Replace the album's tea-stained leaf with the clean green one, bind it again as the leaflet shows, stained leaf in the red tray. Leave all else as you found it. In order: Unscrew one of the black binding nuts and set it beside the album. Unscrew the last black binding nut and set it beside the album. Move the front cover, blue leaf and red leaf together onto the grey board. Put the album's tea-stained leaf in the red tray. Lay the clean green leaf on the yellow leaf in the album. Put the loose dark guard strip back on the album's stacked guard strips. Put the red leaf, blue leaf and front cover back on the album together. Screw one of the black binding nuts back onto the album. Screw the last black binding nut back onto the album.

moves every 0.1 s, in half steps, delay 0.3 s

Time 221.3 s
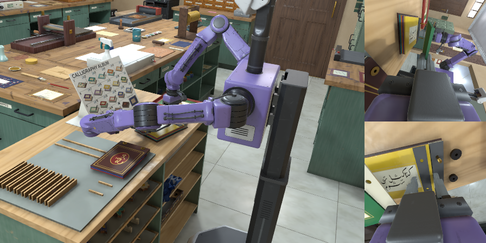C526 R500693656500600500564500577043e552575679 L456671602563517576511402513005e480625514

hold
hold
R500500500500502500476
hold
hold
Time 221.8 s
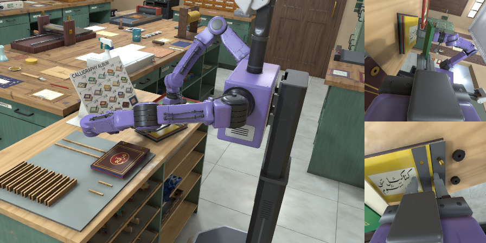C526 R500696656500600500564500577043e550577678 L456671602563517576511402513005e480625514

hold
R502492501
R502476501
R501452498500500500490e529480508
R501432498e541472509
R511428511e553470516
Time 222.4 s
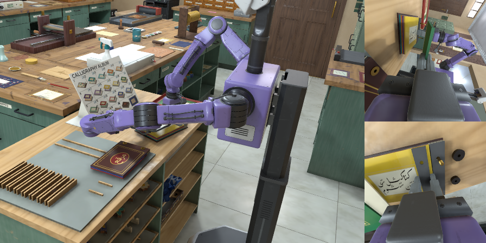C526 R500695656500600500565500576027e550576678 L456671602563517576511401513005e480625514

R530440536500498500500e566472526
R554466564e578484540 L507500508
R571492588e585496550 L517504521
R572510586e577508547 L533508538
R559520568501498498500 L547514557
